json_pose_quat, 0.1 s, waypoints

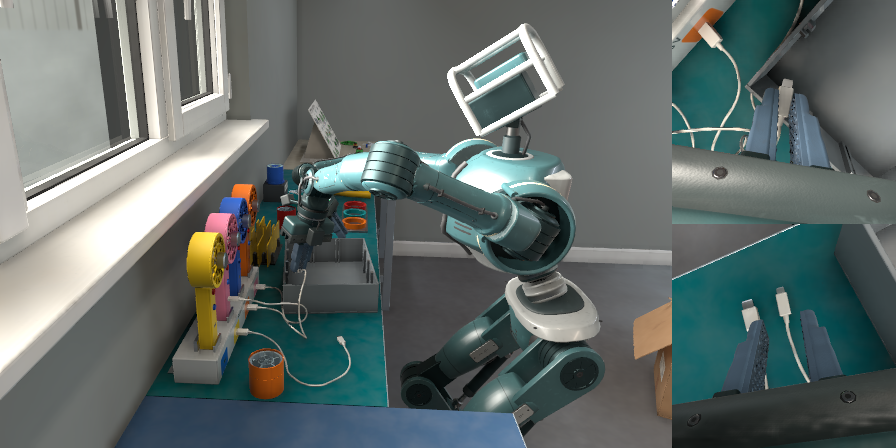R 398 -319 61, -55 12 -83, 19 98 1, 28. L 499 42 114, 23 -4 -97, -81 -57 -17, 11. Base. Camera 402 1183 631, 1 -94 -34, -100 -2 2
{"right": {"position": [0.398, -0.319, 0.061], "rotation": [0.294, -0.092, -0.951, -0.033], "gripper": 0.028}, "left": {"position": [0.499, 0.042, 0.114], "rotation": [0.036, -0.878, 0.464, -0.113], "gripper": 0.011}, "base": [0.000, 0.000, 0.000]}

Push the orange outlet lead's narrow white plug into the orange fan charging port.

{"right": {"position": [0.398, -0.318, 0.061]}, "left": {"position": [0.537, 0.003, 0.116], "rotation": [0.034, -0.950, 0.221, -0.219], "gripper": 0.000}}
